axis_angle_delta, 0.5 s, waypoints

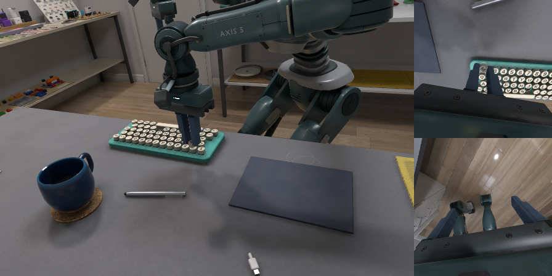R 382 -166 186, 0 0 -100, 0 -100 0, 110. L 492 290 68, -1 0 -100, 55 -84 0, 15. Base. Camera 647 794 385, -30 -80 -52, -91 41 -10

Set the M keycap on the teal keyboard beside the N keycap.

right position: 0.0 0.0 0.0
left position: 2.7 -12.9 -0.8; rotation: -0.01 -0.01 1.00 33.5; gripper: 0.0
base: 0.0 0.0 0.0
